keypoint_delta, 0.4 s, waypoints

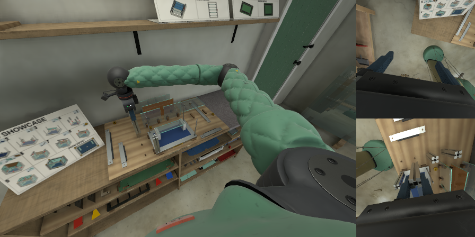R -233 420 457, 0 100 0, -46 0 89, 26. L -729 105 35, 0 100 0, 89 0 45, 110. Base. Head -27 43. Camera 1539, 0 69 72, 100 -1 0

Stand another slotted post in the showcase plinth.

R531432565489499522512499476 L501500501500499500500499500 B500500500 E501500
